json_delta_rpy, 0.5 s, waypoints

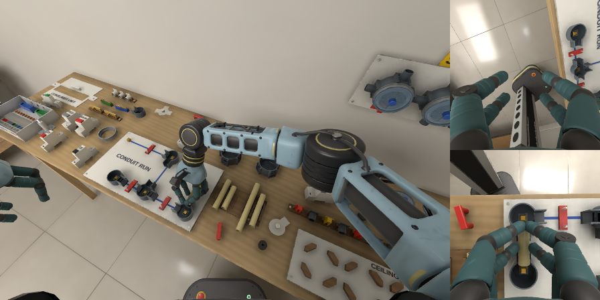R 379 115 915, -38 19 -91, 44 90 0, 0, tips 19 -6 130, 19 7 130, -19 13 131, -19 -17 131. L 299 443 1072, 1 0 -100, 71 -70 0, 46, tips 19 31 131, 19 -31 131, -19 -31 131, -19 31 131. Base. Head 0 52. Camera 128 3 1476, 61 0 -79, 0 -100 0

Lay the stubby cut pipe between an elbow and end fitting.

{"right": {"position": {"x": -0.2, "y": -1.2, "z": -19.5}, "thumb": {"thumb_x": 0.0, "thumb_y": 1.2, "thumb_z": -0.2}, "index": {"index_x": 0.0, "index_y": -3.6, "index_z": -1.8}, "middle": {"middle_x": 0.0, "middle_y": -4.5, "middle_z": -1.5}, "ring": {"ring_x": 0.0, "ring_y": 4.6, "ring_z": -1.3}}, "left": {"position": {"x": 0.0, "y": -0.1, "z": 0.1}, "grip": 0.42, "thumb": {"thumb_x": 0.0, "thumb_y": -0.3, "thumb_z": 0.1}, "ring": {"ring_x": 0.0, "ring_y": 0.6, "ring_z": 0.0}}}
